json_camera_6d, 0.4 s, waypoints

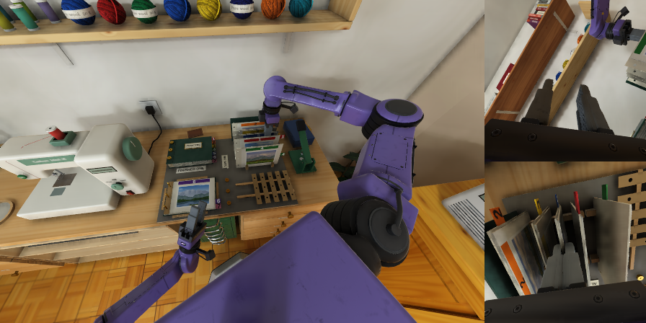R 113 -128 728, 0 59 80, 13 80 -59, 4. L -143 152 533, 27 -94 -19, 27 -11 96, 36. Base. Head -31 54. Camera 1424, 0 -59 -81
{"right": {"position": [0.113, -0.128, 0.728], "rotation": [0.992, -0.103, 0.076, 0.128, 0.798, -0.589], "gripper": 0.004}, "left": {"position": [-0.143, 0.152, 0.533], "rotation": [0.924, 0.308, -0.225, 0.270, -0.112, 0.956], "gripper": 0.036}, "base": [0.000, 0.000, 0.000], "head": [-0.546, 0.939]}

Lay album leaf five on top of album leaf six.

{"right": {"position": [0.113, -0.138, 0.715], "rotation": [0.992, -0.103, 0.076, 0.128, 0.798, -0.589], "gripper": 0.000}, "left": {"position": [-0.144, 0.152, 0.534], "rotation": [0.924, 0.308, -0.225, 0.270, -0.113, 0.956], "gripper": 0.036}, "base": [0.000, 0.000, 0.001], "head": [-0.545, 0.939]}
